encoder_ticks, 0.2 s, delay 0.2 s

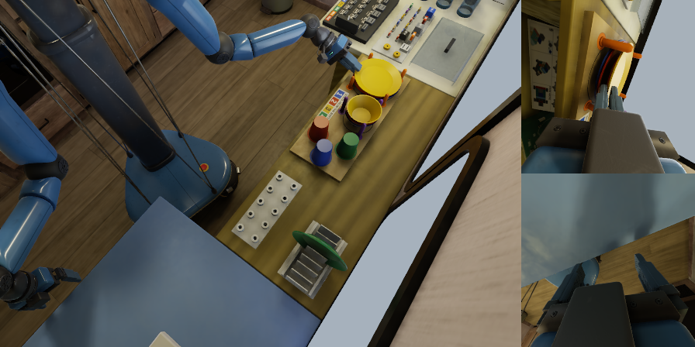R joints 34 7 107 0 -113 -34, 399 -431 806, 0 0 -100, 0 -100 0, 94. L joints 72 16 76 53 -56 25, 399 726 821, 80 35 -48, 44 19 88, 7. Torso joints 630. Base. Camera 800 -15 1671, -33 23 -91, 64 77 -3
2436,2124,3262,2048,758,1660,94,2868,2229,2911,2650,1416,2327,7,630,0,0,2048

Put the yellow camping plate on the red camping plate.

2437,2124,3262,2048,758,1660,94,2878,2216,2942,2647,1398,2336,8,630,0,0,2048
